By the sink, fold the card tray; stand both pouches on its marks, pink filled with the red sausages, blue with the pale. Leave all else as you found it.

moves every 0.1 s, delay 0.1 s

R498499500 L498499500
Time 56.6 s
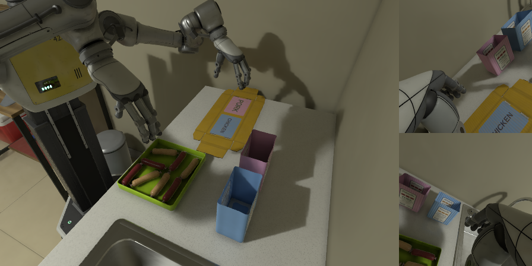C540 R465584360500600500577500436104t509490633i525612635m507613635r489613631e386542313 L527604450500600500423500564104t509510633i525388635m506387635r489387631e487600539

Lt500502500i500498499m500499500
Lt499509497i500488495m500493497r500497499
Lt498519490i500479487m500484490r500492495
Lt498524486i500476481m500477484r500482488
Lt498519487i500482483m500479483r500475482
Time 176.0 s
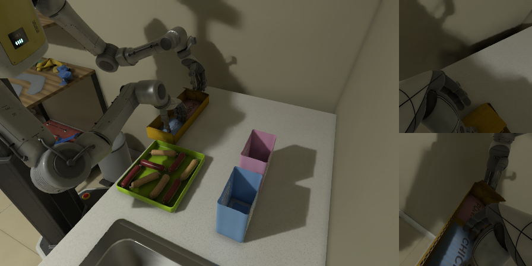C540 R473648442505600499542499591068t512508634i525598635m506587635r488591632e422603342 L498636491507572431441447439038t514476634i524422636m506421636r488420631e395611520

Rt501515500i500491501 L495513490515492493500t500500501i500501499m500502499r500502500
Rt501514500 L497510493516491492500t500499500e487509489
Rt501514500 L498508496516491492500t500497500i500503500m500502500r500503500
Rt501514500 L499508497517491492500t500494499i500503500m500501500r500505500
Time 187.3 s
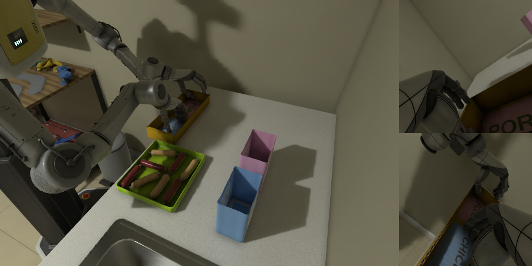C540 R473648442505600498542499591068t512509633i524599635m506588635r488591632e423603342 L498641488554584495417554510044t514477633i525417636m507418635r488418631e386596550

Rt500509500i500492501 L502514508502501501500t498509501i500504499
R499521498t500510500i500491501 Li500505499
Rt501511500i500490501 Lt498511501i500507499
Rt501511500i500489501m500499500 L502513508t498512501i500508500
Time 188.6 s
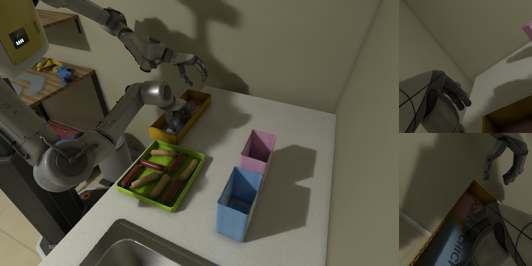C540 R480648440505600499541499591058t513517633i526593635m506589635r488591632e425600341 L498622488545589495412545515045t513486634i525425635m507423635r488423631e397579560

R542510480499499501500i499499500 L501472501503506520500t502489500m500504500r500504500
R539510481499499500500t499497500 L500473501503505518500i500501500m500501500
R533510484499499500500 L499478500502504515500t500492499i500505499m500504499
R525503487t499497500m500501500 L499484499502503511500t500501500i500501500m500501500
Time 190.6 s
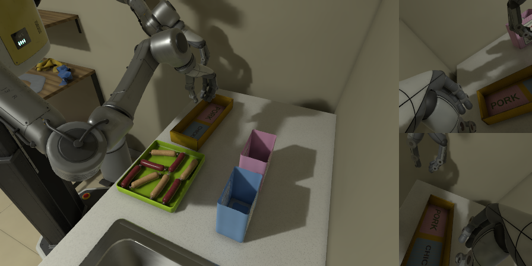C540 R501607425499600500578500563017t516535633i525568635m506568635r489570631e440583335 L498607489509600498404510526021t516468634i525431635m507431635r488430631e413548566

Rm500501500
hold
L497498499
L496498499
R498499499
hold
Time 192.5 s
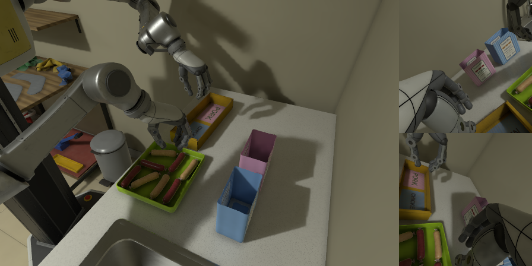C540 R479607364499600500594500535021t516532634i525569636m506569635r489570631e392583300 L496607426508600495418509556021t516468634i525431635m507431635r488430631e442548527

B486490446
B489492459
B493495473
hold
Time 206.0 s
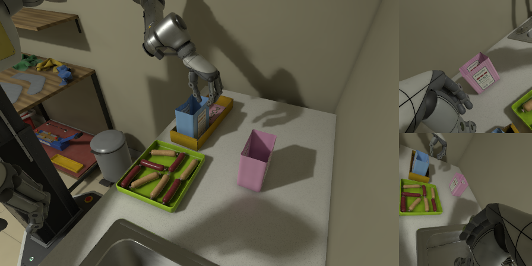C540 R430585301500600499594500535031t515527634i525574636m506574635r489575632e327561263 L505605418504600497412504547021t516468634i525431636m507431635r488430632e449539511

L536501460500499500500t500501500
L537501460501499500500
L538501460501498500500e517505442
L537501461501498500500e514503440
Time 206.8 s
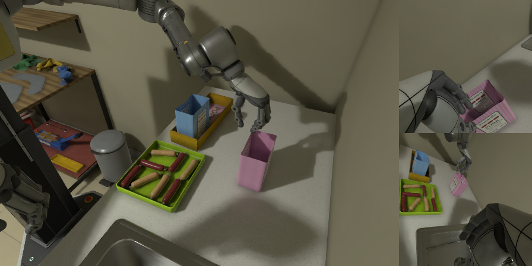C540 R430585300500600500594500535031t515527634i525574636m506574635r489575632e327561263 L536607384499600500410499544022t515468634i525431636m507431635r488430632e462543469

hold
hold
hold
hold
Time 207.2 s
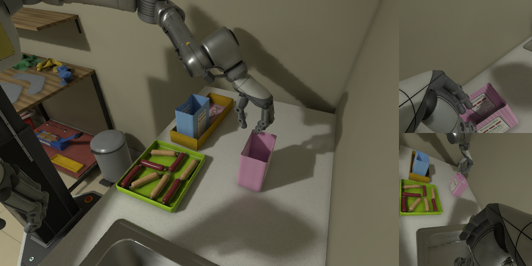C540 R429584301500600500594500535031t515527634i525574636m506574635r489575632e327561263 L537606384500600500410500544022t515469634i525431636m507431635r488430632e463544468

L500500501
L500500501
hold
hold
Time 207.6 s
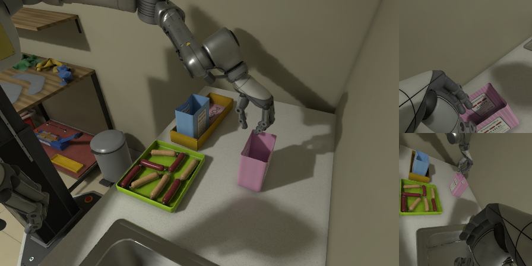C540 R430584300500600500594500535031t515527634i525574636m506574635r489575632e327561263 L538607384500600500410500544022t515469634i525431636m507431635r488430632e463544468

L495502496500496499500
L492506491500494499500
L493518492501495500500
L496528498
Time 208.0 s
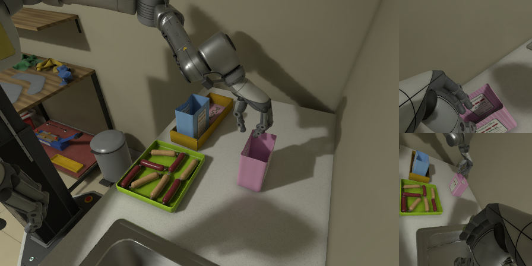C540 R430584301500600500594500535031t515527634i525574636m506574635r489575632e327561263 L536609381501600500408501539022t515469634i525431636m507431635r488430632e462545466

L498529501
L499523501
L499514502
hold
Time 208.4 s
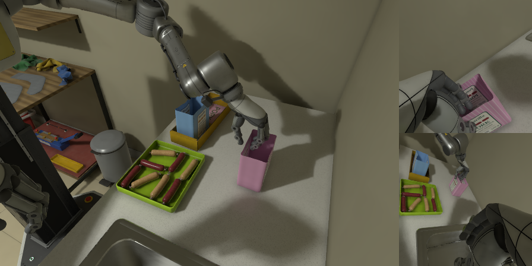C540 R430584300500600500594500535031t515527634i525574636m506574635r489575632e327561263 L536620381500600501407500538022t515469634i525431636m507431635r488430632e461552463

hold
Lt500498500i500502500m500502500r500502500
Lt501495500i500506500m500505500r500506500
Lt501495500
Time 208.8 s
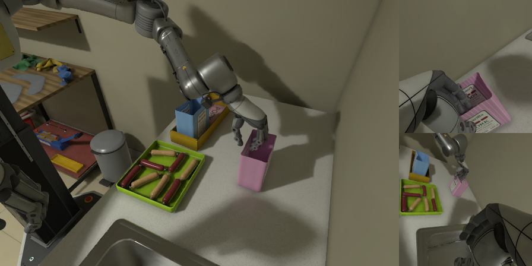C540 R430584300500600500594500535031t515527634i525574636m506574635r489575632e327561263 L536621381500600501407500538019t516468634i525432636m507432635r488432632e461553463

Lt501495500i500506500m500505500r500506500
Lt501495500i500506500m500505500r500506500
Lt501496500i500506500m500505500r500506500
Lt501496500i500506500m500505500r500506500
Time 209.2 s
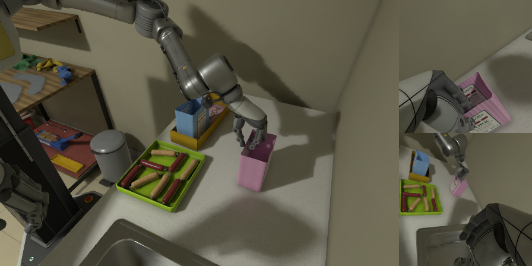C540 R430584300500600500594500535031t515527634i525574636m506574635r489575632e327561263 L536621381500600501407500538007t517462634i525439636m507438635r488439632e461553463

Lt501496500i500506499m500505500r500506500
L499497501t501496500i499507499m500505500r500506500
L499489501t501495500m500506500
L499479501499500499500m499506500e503488502
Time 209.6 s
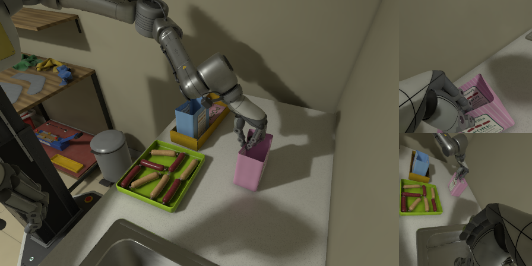C540 R430584300500600500594500535031t515527634i525574636m506574635r489575632e327561263 L536620381500600501407500538000t517459635i526445636m507443636r488447632e461553463

L498469501498500497500t501492498m499503498
L497463501497500495500t502487496i498508497m499505497
L497464502497500494500t502483494i497510496m500506496
L498470502498500494500t502484495
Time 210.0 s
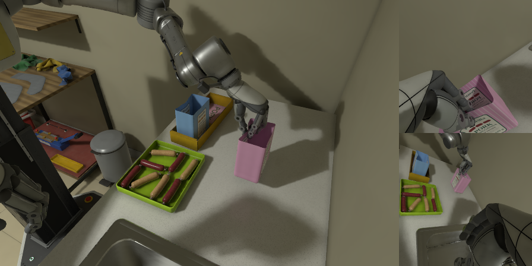C540 R430584300500600500594500535031t515527634i525574636m506574635r489575632e327561263 L536607381506600498407506537000t517458635i526445636m506444637r488448632e462548467

L499482501t502484495
Lt502484495m499506497
Lt502484495
Lt502484495
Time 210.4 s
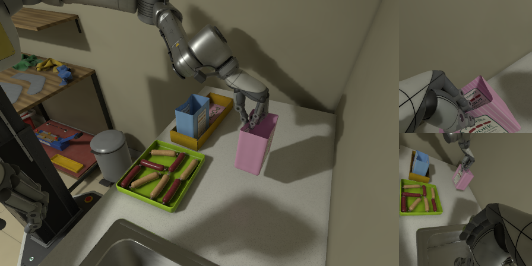C540 R430584300500600500594500535031t515527634i525574636m506574635r489575632e327561263 L536601381510599497408510537000t517458635i525444636m507445636r488448632e462545470

Lt502484495
Lt502484495
L498498502t502484495
Lt502484495
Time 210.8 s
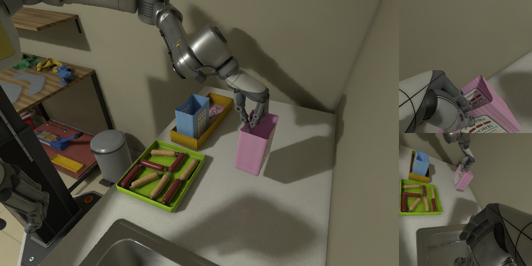C540 R430584301500600500594500535031t515527634i525574636m506574635r489575632e327561263 L536601381510599497408510537000t517458636i525444636m507445637r488448632e462545470

Lt502484495
Lt502484495
Lt502484495
Lt502484495
Lt502485494
L498499506t502485494
L497499519499501500500t502484495
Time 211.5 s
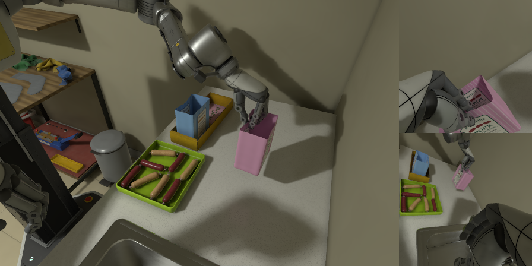C540 R430584300500600500594500535031t515527634i525574636m506574635r489575632e327561263 L536601381510599497408510537000t517458635i525444636m507445636r488448632e462545471

L497499533t502484495e496495529
L496499543500501500500t502484495
L496499546500502500500t502484495
L496499546t502484495
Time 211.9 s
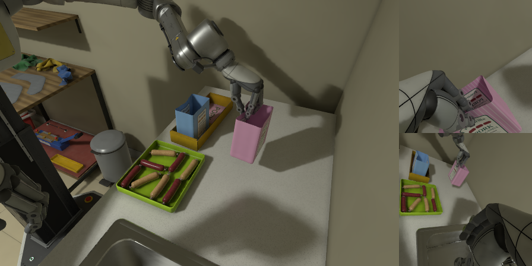C540 R430584301500600500594500535031t515527634i525574636m506574635r489575632e327560263 L534601395510599496408511539000t517458635i525444636m507445636r488448632e460543482

L496499545t502484495
L496500545500501500500t502484494
L496499545500502500500t502484494e489488531
L496499545t502484495
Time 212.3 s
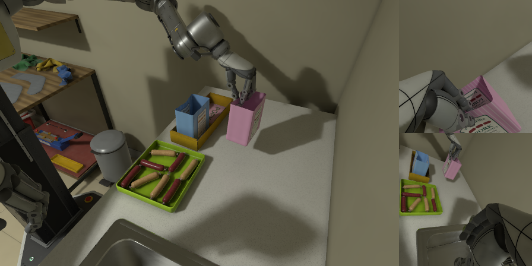C540 R430584301500600500594500535031t515527634i525574636m506574635r489575632e327561263 L533601414510599495409511541000t517458635i525444636m507445636r488448632e455541498

L496499545500501501500t502484495
L496499545500501501500t502484495
L496499544500502500500t502484494
L496499544t502484495
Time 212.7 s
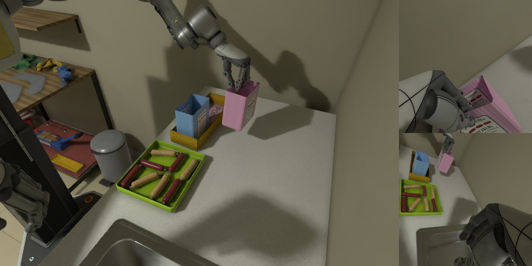C540 R430584301500600500594500535031t515527634i525574636m506574635r489575632e327560263 L532601433510599495410511542000t517458635i525444636m507445636r488448632e448535512

L494500544500501500500t502484495
L491499544500501501500t502484495
L485499542500502501500t502484494
L478500537t502484494
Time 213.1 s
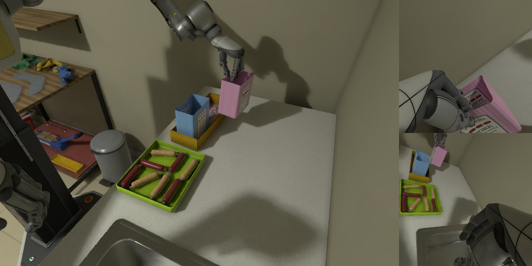C540 R430584301500600500594500535031t515527634i525574636m506574635r489575632e327560263 L529601451510599495411511544000t517458635i525444636m507445636r488448632e440530523

L471500532500501500500t502484495
L465500528500501500500t502484495
L464500524500501500500t502484495
L467501520t502484494
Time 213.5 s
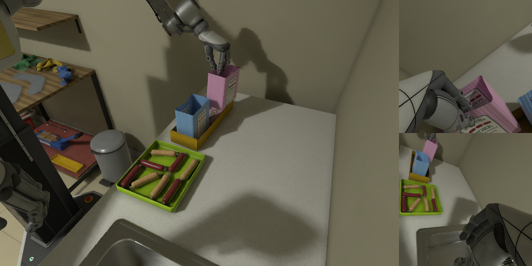C540 R430584301500600500594500535031t515527634i525574636m506574635r489575632e327560263 L516601464510599495412511546000t517458635i525444636m507445636r488448632e429523534

L476501514500501501500t502484494
L487501507500501501500t502484495
Lt502484495
Lt502484495
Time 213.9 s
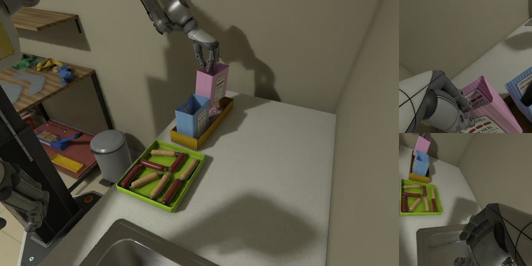C540 R430584301500600500594500535031t515527634i525574636m506574635r489575632e327561263 L508602469510599495412511547000t517458635i525445636m507445636r488448632e422518539

Lt502484494
L498498500t502484494
Lt502484495
L497498500t502484495
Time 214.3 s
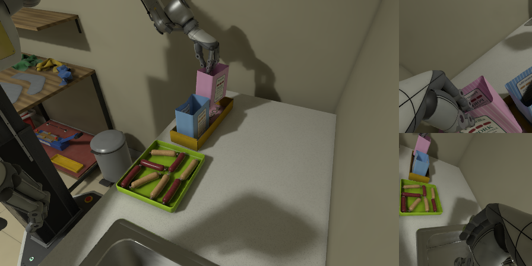C540 R430584301500600500594500535031t515527634i525574636m506574635r489575632e327561263 L509602469509599495412511547000t517458635i525445636m507445636r488448632e422518539

Lt502484495
Lt502484495
Lt502484495
Lt502484494
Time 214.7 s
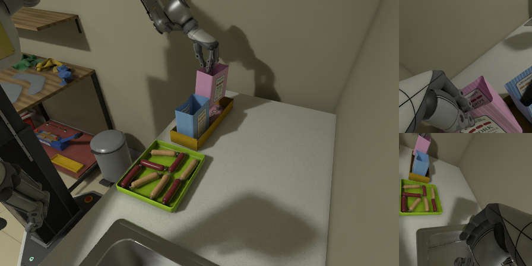C540 R430584301500600500594500535031t515527634i525574636m506574635r489575632e327561263 L508602469509599495412511547000t517458635i525444636m507445636r488448632e422518539

Lt502484494
Lt502484495
Lt502484495
Lt502484495
Lt502484495
L499499499t502484494
L502500498500497500500t502484494
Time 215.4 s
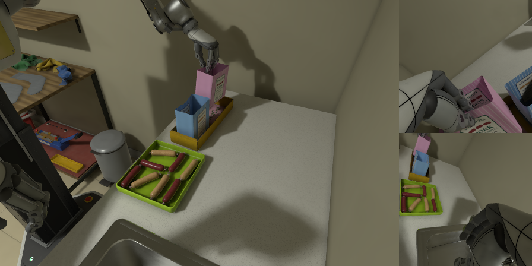C540 R430584301500600500594500535031t515527634i525574636m506574635r489575632e327561263 L508602469509599495412511547000t517458635i525444636m507445636r488448632e422518539

L505501498500494500500t502484495e507506496
L505501497500494500500t502484495e507505496
L504502497500495499500t502484495
L501510499t502484495
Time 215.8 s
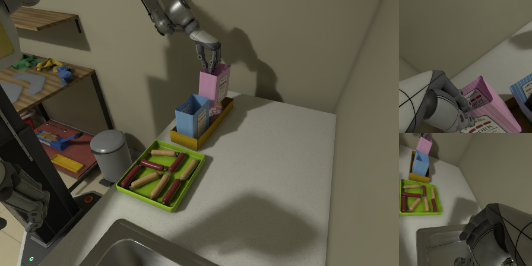C540 R430584301500600499594500535031t515527634i525574636m506574635r489575632e327560263 L511602468509599495409510541000t517458635i525445636m507445636r488448632e424519538

L499516500t502484495
L498521500t502484495
L498523500t502484494
L499523500500500500500t502484494
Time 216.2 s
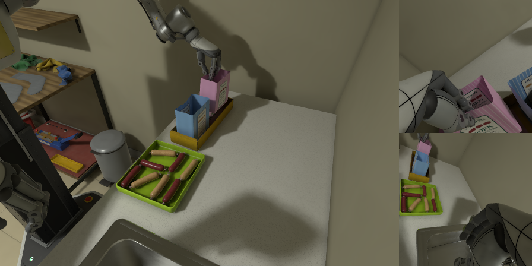C540 R430584301500600499594500535031t515527634i525574636m506574635r489575632e327560263 L511610468510599495409511539000t517458635i525444636m507445636r488448632e425524538

L499522500500500501500t502484495
L499518499501500502500t502484495
L499512499501500502500t502484495
L499505499501500501500t501491496i499504498m500500498r500495500
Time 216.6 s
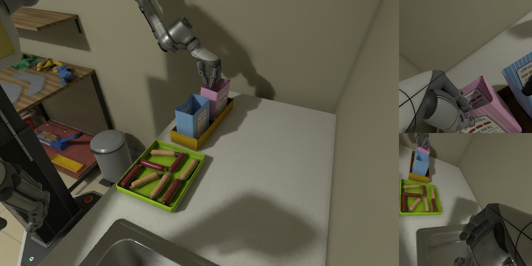C540 R430584301500600499594500535031t515527634i525574636m506574635r489575632e327560263 L511618468508600496408509539000t517458635i525444636m507445636r488448632e426531536

Lt499502498i500493500m500492499r500488500
Lt499509499i500487500m500487500r500486500
Lt498511500i500486500m500487500r501491499
Lt499508501i500492500m500493500r500493500
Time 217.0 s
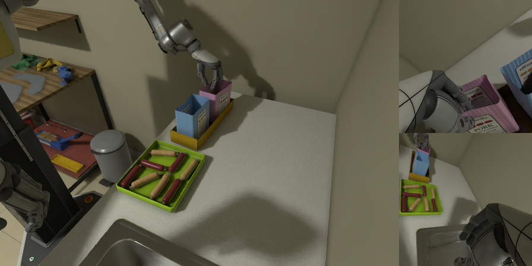C540 R430584301500600500594500535031t515527634i525574636m506574635r489575632e327560263 L511620468507600497408508539006t517460634i525438636m507438635r488438632e427532536

Li500498500
Lr500497500
L498496500
L498488500
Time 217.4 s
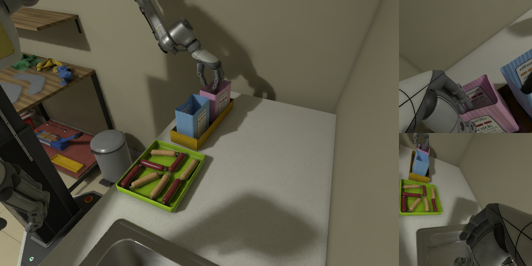C540 R430584301500600500594500535031t515527634i525574636m506574635r489575632e327560263 L511620468507600497408508539021t515468635i525431636m507431635r489431631e427532536

L499479500
L499471500
L498469500
L498473500
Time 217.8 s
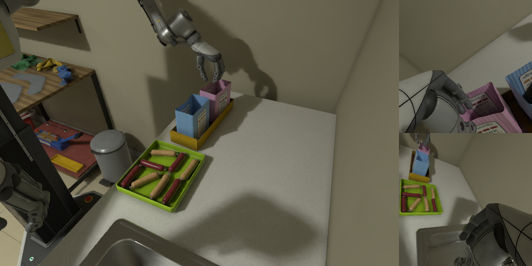C540 R430584301500600499594500535031t515527634i525574636m506574635r489575632e327560263 L511611468507600497408508539021t515468635i525431636m507431635r489431631e426527537

L498481500
L499489499
hold
L499499500
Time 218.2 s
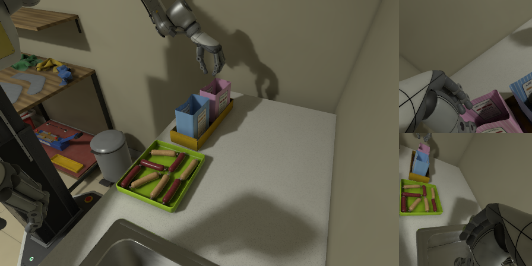C540 R430584301500600500594500535031t515527634i525574636m506574635r489575632e327560263 L511604468507600497408508539021t515468635i525431636m507431635r489431631e425521537

hold
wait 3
L499500499
hold
hold
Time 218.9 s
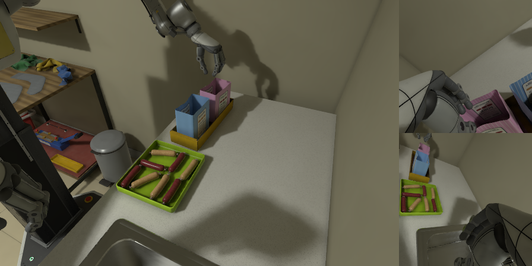C540 R430584301500600500594500535031t515527634i525574636m506574635r489575632e327560263 L511604468507600497408508539021t515468635i525431636m507431635r489431631e425521537

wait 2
Lt499505501i499493502m499505497r500501499
Lt497518502i497478503m499518483r499514491
Lt495532500i497466500m499523462r500524472
Lt495534497i494467496m500514456r501524452
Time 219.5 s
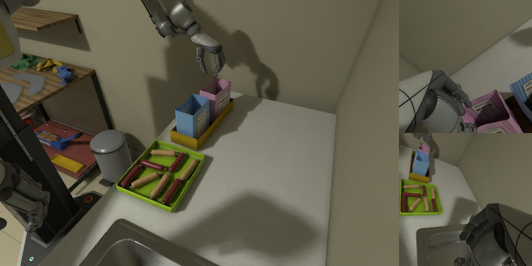C540 R430584301500600500594500535031t515527634i525574636m506574635r489575632e327560263 L511604468507600497408508539025t515471635i525426637m506434633r489432630e425521537

Lt496524497i494480496m500502470r501510455
Lm501501487r500500473
Li498498499m501500494
Lm501500496r500500497
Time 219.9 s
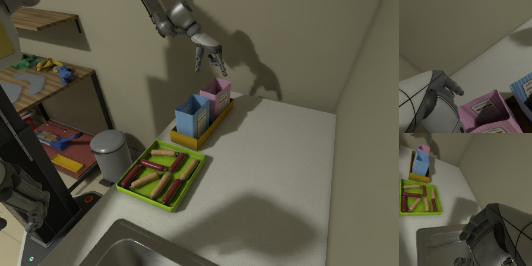C540 R430584301500600500594500535031t515527634i525574636m506574635r489575632e327560263 L511604468507600497408508539073t509510633i517388634m506453585r489457575e425521537

L497499497t500496501i499501501
L490500484500501500500t501493501i499505501
L483501470500503500500t502490501i500509501
L477502458501504500500t502490500i500510500e513511490
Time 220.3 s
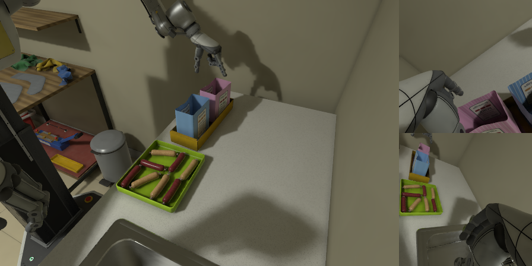C540 R430584301500600499594500535031t515527634i525574636m506574635r489575632e327560263 L510605466507600496408508540068t509506634i516390635m507453581r489457572e426522537

L474502452501504500500t501490500i500507499e517515488
L473501450501504500500t502490500i500507500
L473502450500504501500t502490500i500508500
L472503451500504501500t502490500i500510500
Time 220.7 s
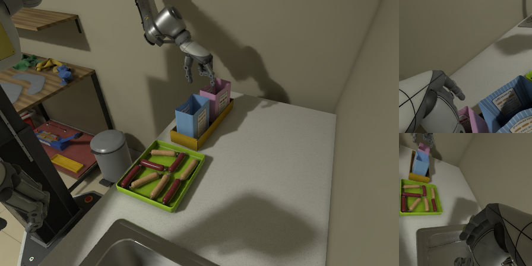C540 R430584301500600500594500535031t515527634i525574636m506574635r489575632e327561263 L500606447507600497411507545049t511493634i516402635m507453581r489457572e431528532

L472503451500504500500t502490500i500511500
L473502451501504500500t501491500i500511500e522525472
L473503450501505500500t501492500i500511500e523524468
L473504450501506500500t501493500i500506500e522524466
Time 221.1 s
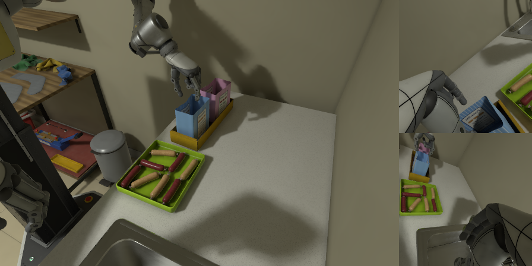C540 R430584301500600499594500535031t515527634i525574636m506574635r489575632e327561263 L489607426506600498413506550030t513480634i516416636m507453581r489457572e439539523

L473507452501506501500t500499500i500506500e520525464
L474510452501509501500t500499500e518525462
L474514453501512500500e516524461
L475519455502514500500t501493499i501507499m500500498r500499498e514521462
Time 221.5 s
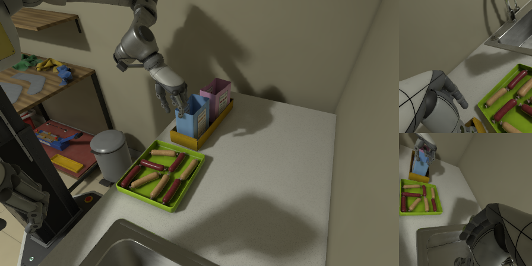C540 R430584301500600499594500535031t515527634i525574636m506574635r489575632e327560263 L479610405505600499419505558021t514476634i516424636m507453581r489457572e448549509

L476523456502515501500t501498500i500501500m500500499r500499500
L476524456502517501500t500497499i500503499r501500500
L477524459502517501500t500501500i499497500m500500501r500500501
L480520466501514501500
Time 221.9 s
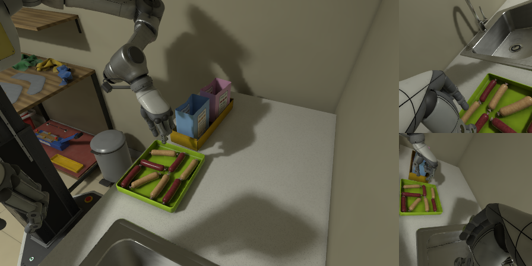C540 R430584300500600499594500535031t515527634i525574636m506574635r489575632e327561263 L469620385504600501434502575015t515472634i517428635m507453579r489456571e453558492

L485514474501511501500
L492507487500506500500
hold
L499500502
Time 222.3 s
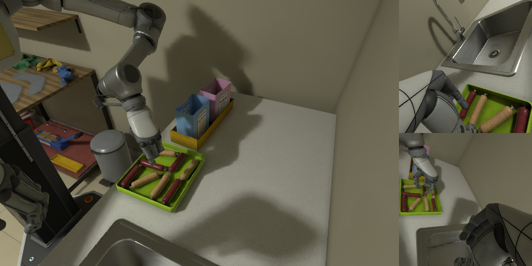C540 R430584300500600500594500535031t515527634i525574636m506574635r489575632e327561263 L463627374504600503447499585017t515472634i516426635m507453580r489456572e455562482

hold
hold
hold
L500499501
L501500502
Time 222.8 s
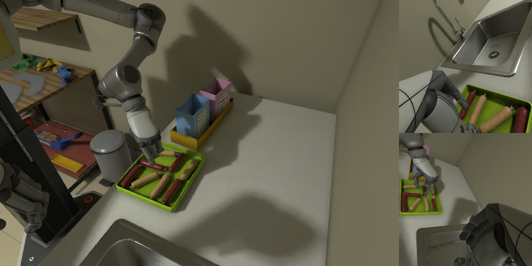C540 R430584300500600500594500535031t515527634i525574636m506574635r489575632e327561263 L463627374504600502447500585017t515472634i516426635m507453580r489456572e454563482

hold
hold
hold
L498512500e499505496
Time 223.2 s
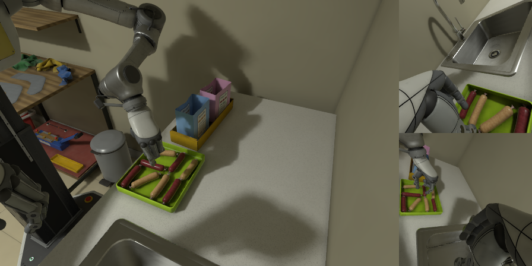C540 R430584300500600500594500535031t515527634i525574636m506574635r489575632e327561263 L463627374504600502447500585017t515472634i516426635m507453580r489456572e454563483

L498525500
L498532500
L499530501
L498525501
